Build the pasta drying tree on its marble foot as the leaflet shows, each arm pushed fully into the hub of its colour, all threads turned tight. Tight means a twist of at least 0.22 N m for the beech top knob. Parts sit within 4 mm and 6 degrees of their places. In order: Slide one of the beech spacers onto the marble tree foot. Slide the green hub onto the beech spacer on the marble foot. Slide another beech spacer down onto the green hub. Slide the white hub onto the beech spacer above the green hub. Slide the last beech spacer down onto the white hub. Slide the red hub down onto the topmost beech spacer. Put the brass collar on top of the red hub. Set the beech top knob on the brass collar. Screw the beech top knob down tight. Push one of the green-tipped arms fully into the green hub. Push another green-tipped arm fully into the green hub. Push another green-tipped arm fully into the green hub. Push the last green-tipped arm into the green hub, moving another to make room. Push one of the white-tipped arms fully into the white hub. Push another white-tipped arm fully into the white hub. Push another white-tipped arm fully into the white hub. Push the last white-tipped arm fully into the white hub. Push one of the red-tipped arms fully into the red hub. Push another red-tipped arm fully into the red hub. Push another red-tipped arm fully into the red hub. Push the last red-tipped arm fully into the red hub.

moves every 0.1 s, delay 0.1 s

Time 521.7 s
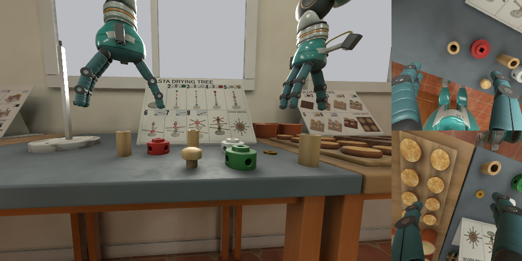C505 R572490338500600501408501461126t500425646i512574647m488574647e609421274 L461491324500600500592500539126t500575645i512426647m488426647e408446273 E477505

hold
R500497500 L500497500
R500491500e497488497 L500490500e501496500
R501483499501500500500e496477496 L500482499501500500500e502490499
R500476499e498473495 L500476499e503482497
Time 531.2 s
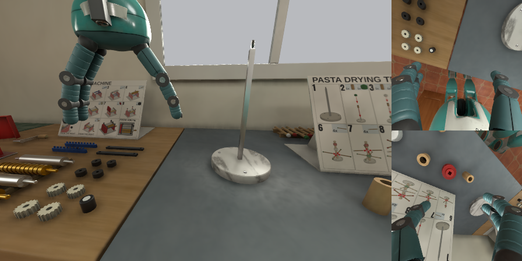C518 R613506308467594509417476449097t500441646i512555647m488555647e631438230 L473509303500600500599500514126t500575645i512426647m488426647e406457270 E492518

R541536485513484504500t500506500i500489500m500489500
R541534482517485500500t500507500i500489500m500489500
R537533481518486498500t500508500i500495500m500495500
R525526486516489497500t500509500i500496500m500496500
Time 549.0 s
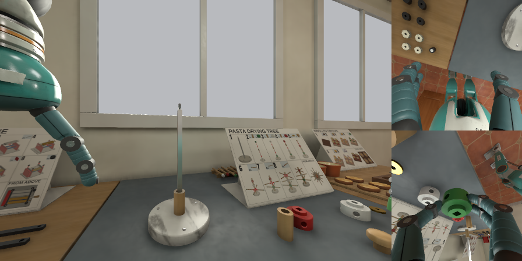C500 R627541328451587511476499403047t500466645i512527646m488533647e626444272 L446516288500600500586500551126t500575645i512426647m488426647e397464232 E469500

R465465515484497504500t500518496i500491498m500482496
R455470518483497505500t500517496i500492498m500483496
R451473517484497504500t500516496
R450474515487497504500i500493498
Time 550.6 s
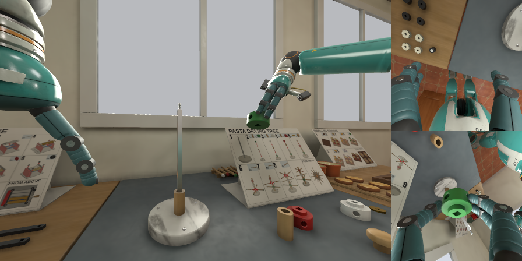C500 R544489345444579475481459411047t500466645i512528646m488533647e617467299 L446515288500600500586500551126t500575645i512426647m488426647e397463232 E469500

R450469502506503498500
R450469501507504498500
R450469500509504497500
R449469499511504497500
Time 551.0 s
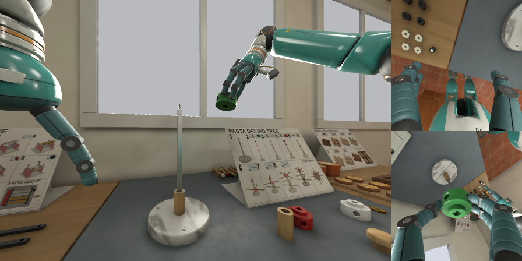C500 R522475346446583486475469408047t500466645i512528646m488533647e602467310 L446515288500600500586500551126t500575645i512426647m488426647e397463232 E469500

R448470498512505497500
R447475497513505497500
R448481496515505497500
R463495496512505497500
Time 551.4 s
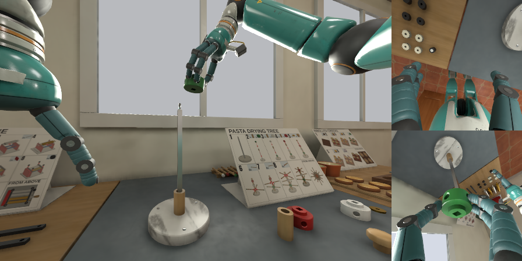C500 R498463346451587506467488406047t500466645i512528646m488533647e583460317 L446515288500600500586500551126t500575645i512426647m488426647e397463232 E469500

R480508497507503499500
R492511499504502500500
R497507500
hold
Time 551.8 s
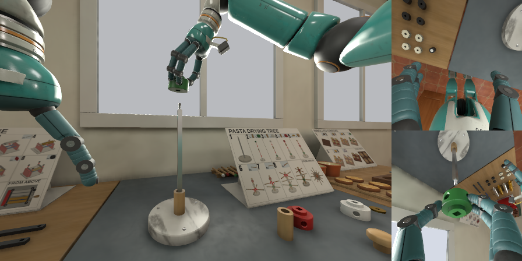C500 R490465345453587517463499407047t500466645i512528646m488533647e575458318 L446515288500600500586500551126t500575645i512426647m488426647e397463232 E469500

hold
hold
hold
hold
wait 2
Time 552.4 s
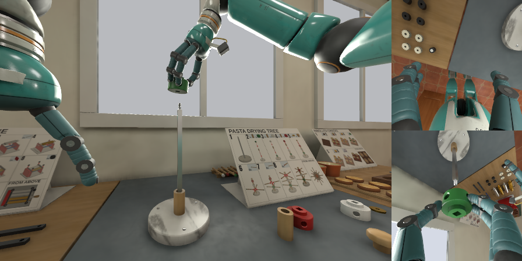C500 R490465345453587517463498407047t500466645i512528646m488533647e576458318 L446515288500600500586500551126t500575645i512426647m488426647e397463232 E469500

R501506500499499497500
R502512500497498494500
R502515499497498492500
R502514499497498493500
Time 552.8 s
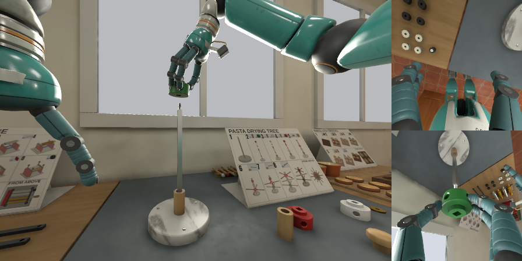C500 R490469345458590514464498407047t500466645i512528646m488533647e574458319 L446515288500600500586500551126t500575645i512426647m488426647e397463232 E469500

R502511500498498495500
R501509500
R500507500
R500506500
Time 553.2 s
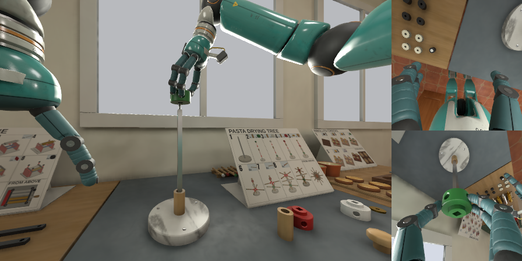C500 R491474345463592511466498406047t500466645i512528646m488533647e573459319 L446515288500600500586500551126t500575645i512426647m488426647e397463232 E469500

R500504500
hold
hold
hold
R500505500
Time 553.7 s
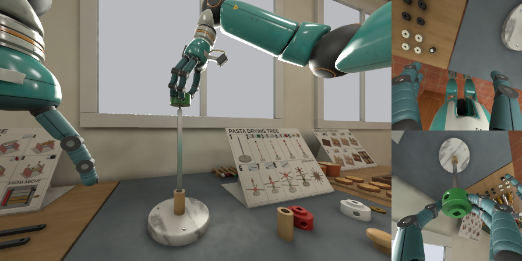C500 R491475345463592511466498406047t500466645i512528646m488533647e573460319 L446515288500600500586500551126t500575645i512426647m488426647e397463232 E469500

R500512500
R500518500
R501523500
R501535500
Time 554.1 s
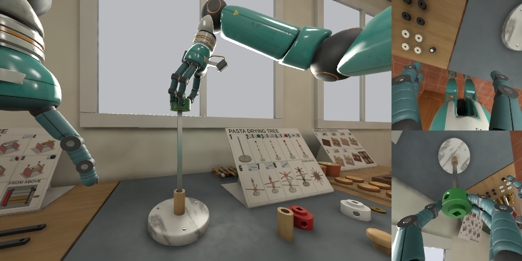C500 R491480345463592511466498406047t500466645i512528646m488533647e575463320 L446515288501600500586500551126t500575645i512426647m488426647e397463232 E469500

R501545499
R501549499
R502549499
R502549499
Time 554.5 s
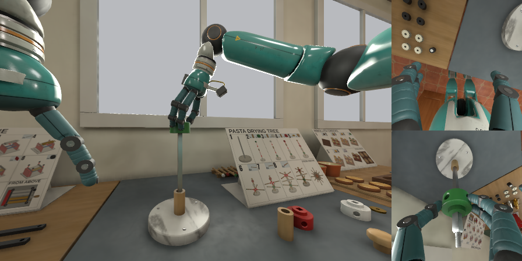C500 R491498345463592512466498406047t500466645i512528646m488533647e579471320 L446515288501600500586500551126t500575645i512426647m488426647e397463232 E469500

R502550499499500500500
R502550499
R502550499
R502543499
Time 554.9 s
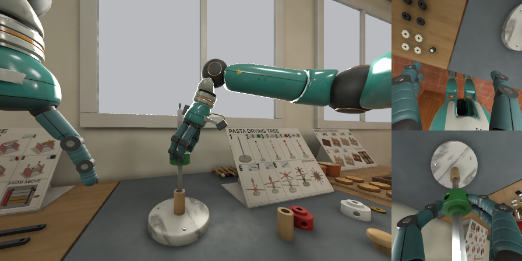C500 R491519345463592511466498406047t500466645i512527646m488533647e583481320 L446515288501600500586500551126t500575645i512426647m488426647e397463232 E469500

R501535498t500517496i500493499m500482495
R501525498500498499500
R502517499
R502509499
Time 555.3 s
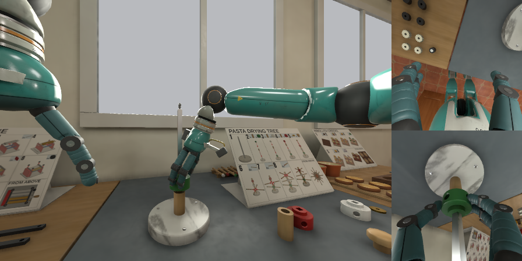C500 R491534345463592511467498406047t500465645i512527646m488533647e584488319 L446515288501600500586500551126t500575645i512426647m488426647e397463232 E469500

R502504498500499500500
hold
R502502499
Rt500512498i500496500m500487497
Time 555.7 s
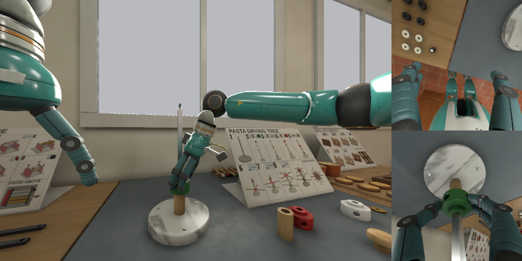C500 R491536345463592511468498405047t500466645i512527646m488533647e584489319 L446516288501600500586500551126t500575645i512426647m488426647e397463232 E469500

Rt500504499i500498500m500495499
Rt500499500i500501500m500501500
Rt500498500i500502500m500502500
Rt500497500i500505500m500503500
Rt500496500i500505500m500504500
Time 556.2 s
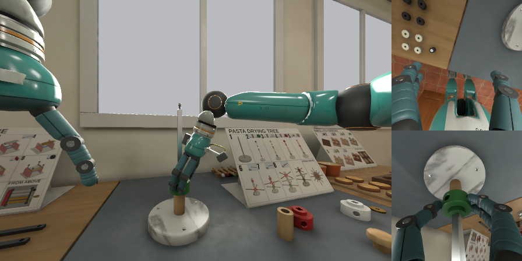C500 R491537345463592511468498405051t500463645i512528646m488535647e584489319 L446516288501600500586500551126t500575645i512426647m488426647e397463232 E469500

Rt500488500i500516500m500511500
Rt500491500i500515500
hold
hold
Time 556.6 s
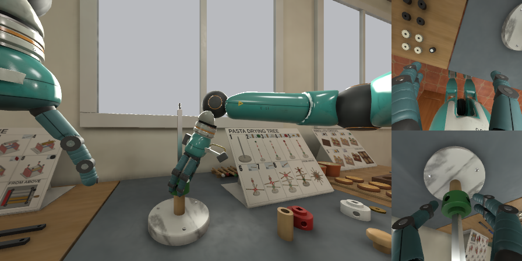C500 R491537345463592510468498405071t500454645i512541647m488543647e584489319 L446515288500600500586500551126t500575645i512426647m488426647e397463232 E469500

hold
hold
R507495497
R516488495
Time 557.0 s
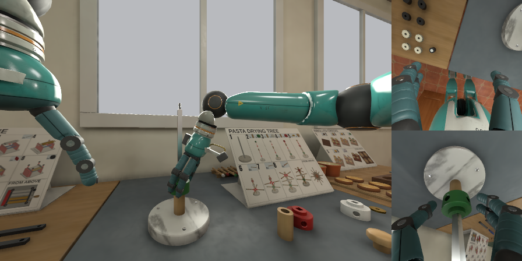C500 R491536345463592510468498405076t500453645i512545646m488546647e584489319 L446515288500600500586500551126t500575645i512426647m488426647e397463232 E469500

R525482493
R532480491499499500500
R544487491499494502500
R555497491498490504500e554478469
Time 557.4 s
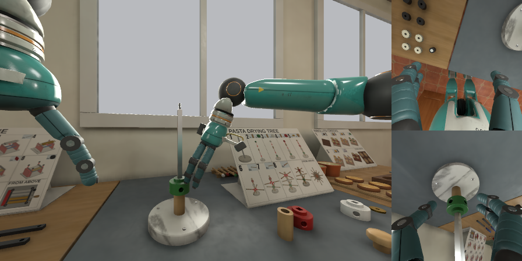C500 R504529341462592510470498405076t500453645i512545646m488546647e595484315 L446515288501600500586500551126t500575645i512426647m488426647e397463232 E469500

R560504491498489505500
R560507492499490505500
R560508491500491504500
R560506491501491504500
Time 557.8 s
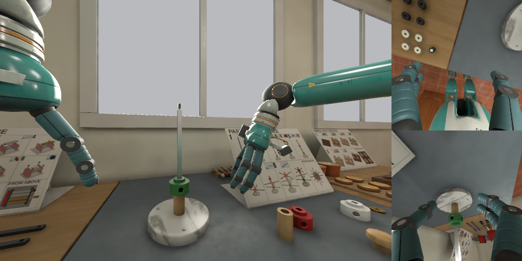C500 R530531337455589502485495401076t500453645i512545646m488546647e617473300 L446516288501600500586500551126t500575645i512426647m488426647e397464232 E469500

R560504490502491503500
R557503490503492503500
R543505492503494502500
R526507495502495501500
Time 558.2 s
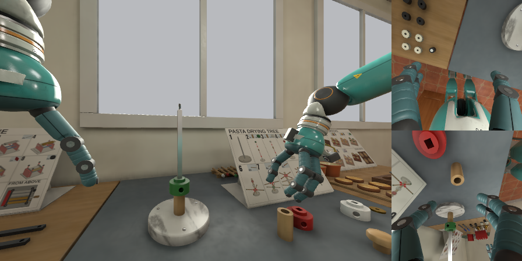C500 R555533333451587500498499400076t500453645i512545646m488546647e625451281 L446516288501600500586499551126t500575645i512426647m488426647e397464232 E469500

R513506497501496501500
R506503499
hold
hold
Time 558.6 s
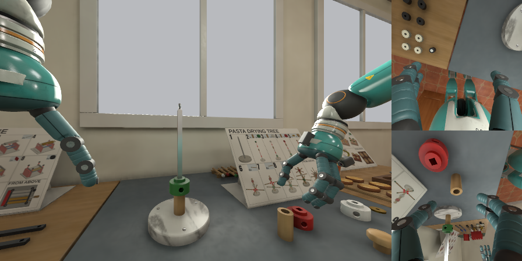C500 R560535331450586499502500400076t500453645i512545646m488546647e625447277 L446516288501600500586500551126t500575645i512426647m488426647e397463232 E469500

hold
R500501500
hold
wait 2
R496511500t500509500i500491500m500492500
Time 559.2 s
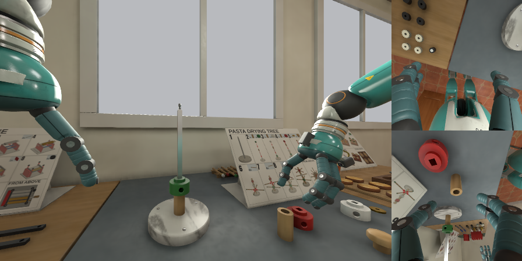C500 R560535331450587499502500400076t500453645i512545646m488546647e625448278 L446516288500600500586500551126t500575645i512426647m488426647e397463232 E469500

R492523500t500513500i500488500m500488500
R492527500t500512500i500488500m500488500
R493524501t500512500i500488500m500488500
R494520500t500512500i500488500m500488500
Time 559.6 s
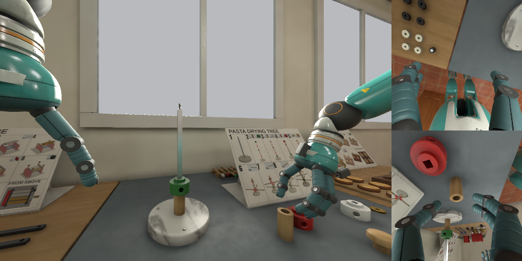C500 R558543331450587499502500400055t500464645i512535646m488536647e625453282 L446516288500600500586500551126t500575645i512426647m488426647e397463232 E469500

R495516500t500512500i500488500m500488500
R497513500t500512500i500488500m500488500
R498509500t500503499i500498499m500497499
R499504500t500510497i500492498m500492498
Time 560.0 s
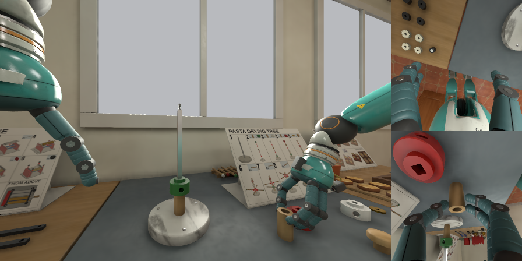C500 R556550332450587499502500400027t500478645i512522647m488523647e626459285 L446516288500600500586500551126t500575645i512426647m488426647e397463232 E469500

Rt500517493i500488496m500486495
Rt500522490i500484494m500482493
Rt500520491m500482494
Rt500515494i500489496m500485495
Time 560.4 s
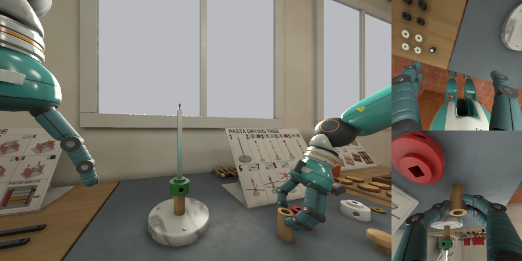C500 R555551332450587499502500400021t500481644i512518645m488521646e626460285 L446516288500600500586500551126t500575645i512426647m488426647e397463232 E469500

Rt500513496i500490497m500486496
hold
Rt500514495
hold
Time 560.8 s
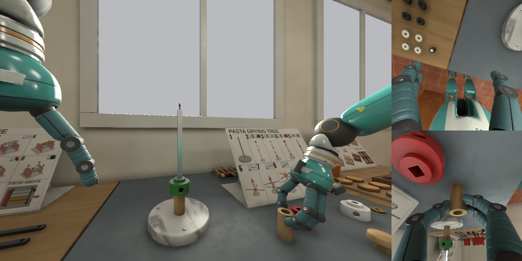C500 R555551332450587499502500400021t500481645i512518645m488521646e626460285 L446516288500600500586500551126t500575645i512426647m488426647e397463232 E469500

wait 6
R502493500
R504484500
R507475500
R508470500
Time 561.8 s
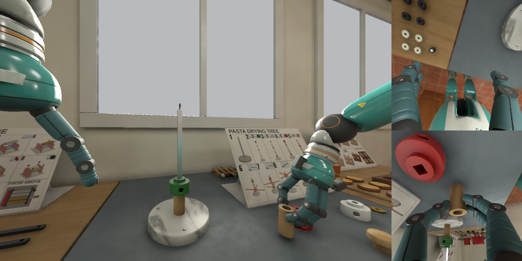C500 R556548332450587499502500400021t500481645i512517646m488521646e626457284 L446516288500600500586500551126t500575645i512426647m488426647e397463232 E469500

R507464501
R502460504498499501500
R487455508495499502500
R471454511494499502500t500516494i500489496m500486495
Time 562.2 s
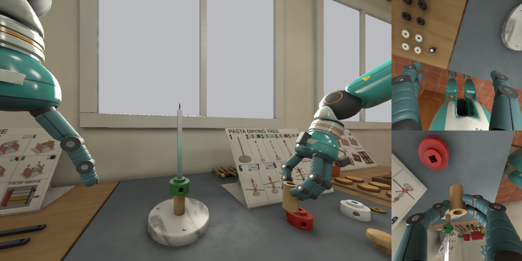C500 R559532332450586498502499400021t500481645i512517646m488521646e625448278 L446516288500600500586500551126t500575645i512426647m488426647e397463232 E469500

R463455512494499502500t500514495i500490497
R460456512494499502500
R459457511495499501500t500515494i500489496e487536537
R458457511497499501500t500518492i500488495m500484494e476531540
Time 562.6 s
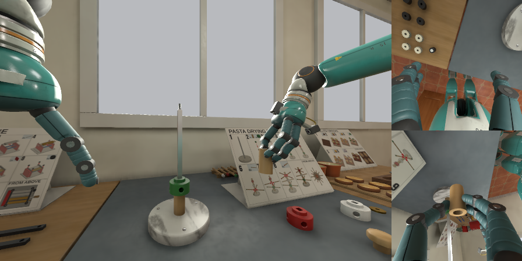C500 R544512337447584490504490401021t500481645i512517646m488521646e624458287 L446516288500600500586500551126t500575645i512426647m488426647e397463232 E469500

R455456510t500516493i500489496m500485495
R456458509499500500500t500515494m500486495
R457456508t500514495i500490497m500487496
R458457508501501500500
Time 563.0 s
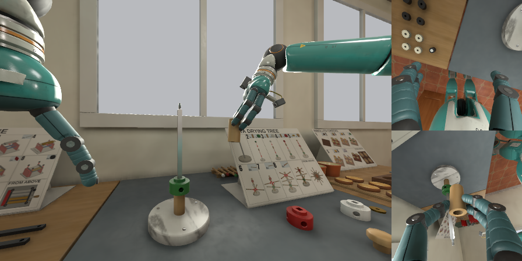C500 R525493341447583486505487401021t500481645i512517646m488521646e611469304 L446515288500600500586500551126t500575645i512426647m488426647e397463232 E469500

R458457507502501499500
R457457506503501499500
R456457505505502499500t500515494i500489496m500486495
R458460504507502498500
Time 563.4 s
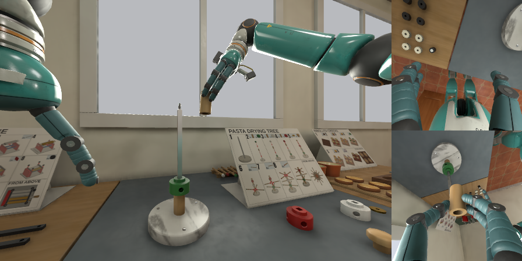C500 R507474344448584489503489401021t500481645i512517646m488521646e589465316 L446515288500600500586500551126t500575645i512426647m488426647e397463232 E469500

R468475502507502498500t500518493i500488495m500484494
R479490501505502499500t500520491i500486494m500482493
R488498501503501499500t500518492m500483494
R495500501502501500500t500514495i500490496m500487496
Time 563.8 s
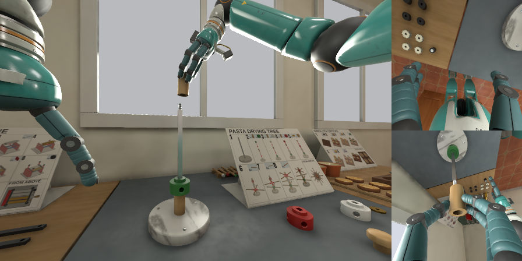C500 R492462346450587497500497400021t500481645i512517646m488521646e573457319 L446516288500600500586500551126t500575645i512426647m488426647e397463232 E469500

R498500500
hold
hold
hold
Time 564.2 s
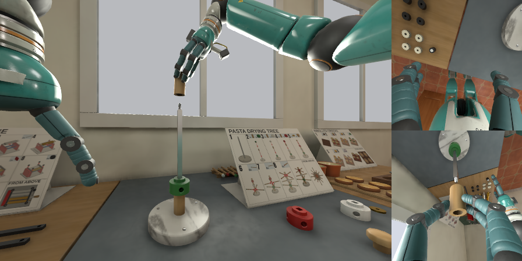C500 R491462346450587499499499400021t500481645i512517646m488521646e572457319 L446515288500600500586500551126t500575645i512426647m488426647e397463232 E469500

hold
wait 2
R499507500499501498500
R498515501499501496500
R498520501500501496500
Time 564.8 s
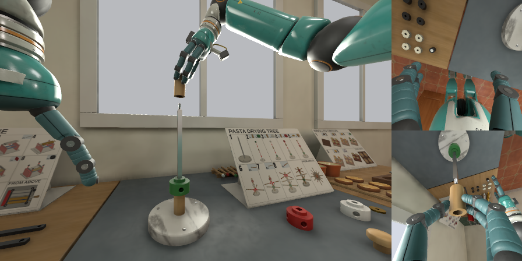C500 R490464346452588499498498400021t500481645i512517646m488521646e572457319 L446515288500600500586500551126t500575645i512426647m488426647e397463232 E469500

R500521500
R501525500
R501529500
R500538500
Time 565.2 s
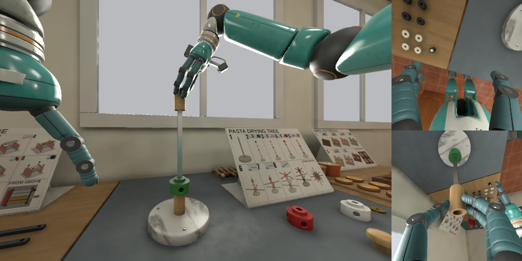C500 R490475346454589500498499400021t500481645i512517646m488521646e574461320 L446515288501600500586500551126t500575645i512426647m488426647e397463232 E469500

R500547500499500500500
R500551499
R500550499
R500550500
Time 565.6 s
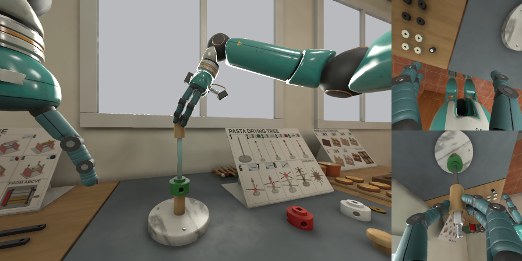C500 R490495346454589499498498400021t500481645i512517646m488521646e580471320 L446516288501600500586500551126t500575645i512426647m488426647e397463232 E469500

R500549500
R501544500
R501537499
R500525499500500501500
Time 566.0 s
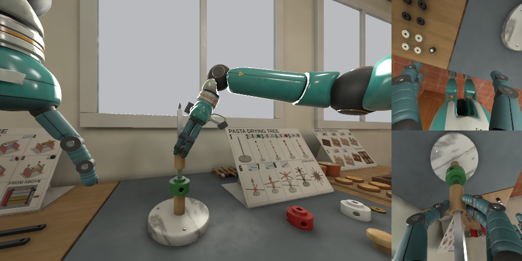C500 R490516346454589499498498400021t500481645i512517646m488521646e584481319 L446516288501600500586500551126t500575645i512426647m488426647e397463232 E469500

R500515500
R500507500
hold
Rt500516493i500488495m500485495
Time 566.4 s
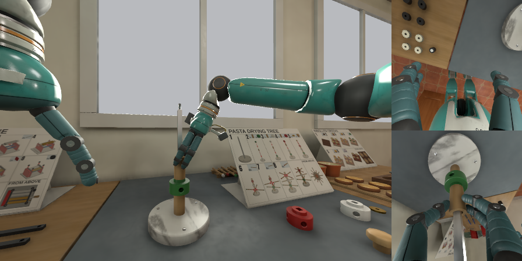C500 R490521346453588499498498400021t500481645i512517645m488521646e585484319 L446515288500600500586500551126t500575645i512426647m488426647e397463232 E469500

Rt500519492i500487495m500483494
Rt500515494i500489496m500487496
Rt500505499i500496499m500495499
Rt500499500i500501500m500501500
Rt500498500i500502500m500502500
Rt500497500i500503500m500503500
Rt500496500i500504500m500504500
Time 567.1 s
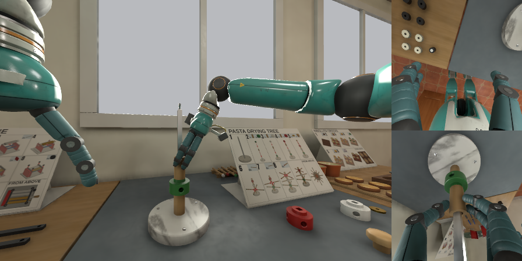C500 R490522346454589499498498400025t500479645i512519646m488523647e585484319 L446516288501600500586500551126t500575645i512426647m488426647e397463232 E469500

Rt500488500i500513501m500511500
Rm500509500
hold
Ri500505500
